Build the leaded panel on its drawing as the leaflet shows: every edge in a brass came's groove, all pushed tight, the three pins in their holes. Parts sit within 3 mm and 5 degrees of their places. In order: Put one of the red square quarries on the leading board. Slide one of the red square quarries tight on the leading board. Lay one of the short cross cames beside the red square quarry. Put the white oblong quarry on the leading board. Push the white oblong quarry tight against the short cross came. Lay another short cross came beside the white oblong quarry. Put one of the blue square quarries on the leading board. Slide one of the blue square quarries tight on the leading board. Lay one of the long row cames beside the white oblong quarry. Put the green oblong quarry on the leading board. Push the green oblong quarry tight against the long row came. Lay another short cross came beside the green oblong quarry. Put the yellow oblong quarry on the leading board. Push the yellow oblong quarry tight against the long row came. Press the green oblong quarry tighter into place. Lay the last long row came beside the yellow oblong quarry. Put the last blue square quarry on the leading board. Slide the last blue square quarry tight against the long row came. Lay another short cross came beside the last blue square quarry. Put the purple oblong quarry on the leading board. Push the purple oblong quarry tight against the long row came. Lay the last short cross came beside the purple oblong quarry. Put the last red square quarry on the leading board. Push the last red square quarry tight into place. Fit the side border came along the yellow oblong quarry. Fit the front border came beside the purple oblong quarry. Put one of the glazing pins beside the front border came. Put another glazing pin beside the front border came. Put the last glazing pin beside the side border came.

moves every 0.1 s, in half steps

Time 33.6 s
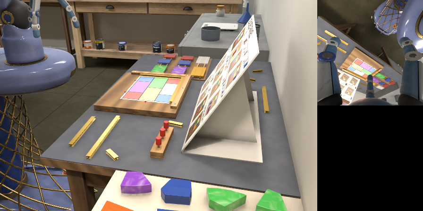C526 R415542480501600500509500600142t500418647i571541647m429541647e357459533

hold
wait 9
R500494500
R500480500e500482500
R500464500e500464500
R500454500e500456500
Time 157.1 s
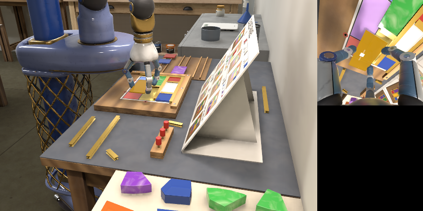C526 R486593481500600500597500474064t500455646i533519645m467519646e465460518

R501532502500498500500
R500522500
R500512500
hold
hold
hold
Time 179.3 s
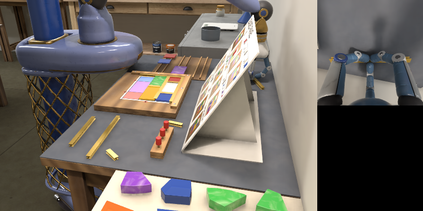C526 R588604524500600500546500589007t500490633i508504633m486508633e515509535

Rt500505500i495498500
Rt500501499i499500499
Rt500501498i497499498m503498498
hold
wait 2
R500492500m503499499
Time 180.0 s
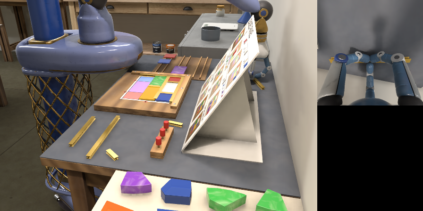C526 R588604524500600500546500589005t500491633i507503633m486508632e515509535

R500480500
R500456500
R493436501
R458440509500504500500
R423454518500506500500
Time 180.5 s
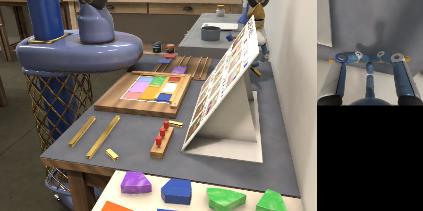C526 R582592526500600500547500588005t500491633i507503633m486508633e511497536

R396474523500506500500
R383490526501508502500
R379498527501510502500
R377500528500510503500
R376498527500508503500
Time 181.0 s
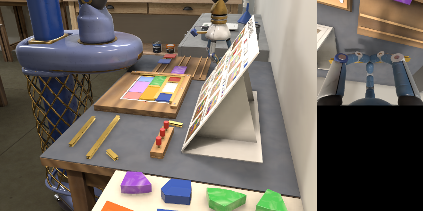C526 R550590533501600499554500584005t500491633i507503633m486508633e494471539

R377498525501508504500
R377500515503510503500
R376500503501510502500
R378500480500510503500
R386500458500510503500
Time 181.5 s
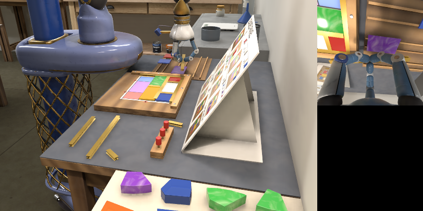C526 R517590533501600500562500579005t500491633i507503633m486508633e477458541

R397500438500510503500
R407500421501508502500
R414500411501508502500
R418500407500510503500e465496464
R422500409500510503500
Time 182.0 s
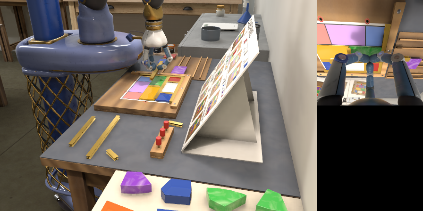C526 R492590510501600500568499573005t500491633i507503633m486508633e464454532

R428502415500508503500
R451512439
R477522470498502501500
R491518489
hold
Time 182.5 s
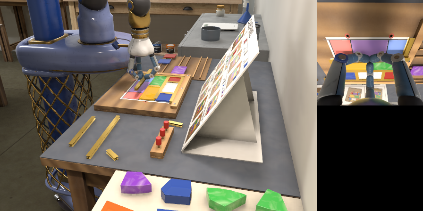C526 R482593499500600500570500571005t500491633i507503633m486508633e460456523

hold
hold
R502516496
R499532493
R500532494
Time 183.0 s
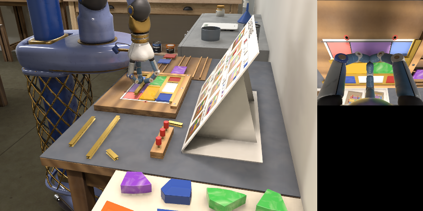C526 R482598498500600500571500571005t500491633i507503633m486508633e463458520

R500522497
R500510500
R500504500
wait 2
Rt500499501i500501500m501500500
Rt500487509i511508508m492505508
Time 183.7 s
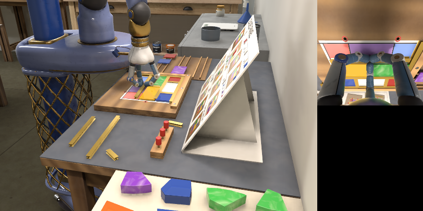C526 R482600498500600500570500571006t500491633i507503633m486508633e465460517

Rt500472513i524515512m481511512
Rt500470512i527517512m476514514
Rt500475506i522513507m473516512
Rt500479504i519511505m471518510
Rt500483501i517509503m468519507
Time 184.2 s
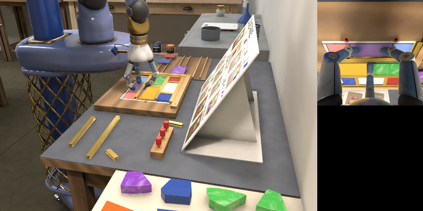C526 R481598499500600500571500571050t500461645i532519645m480511642e463459519

Ri516509502m464521506
Rt500492499i514508502m461523505
Rt500501500i514507502m457525504
Rt500505501m454526502
Rt500505502m452527501
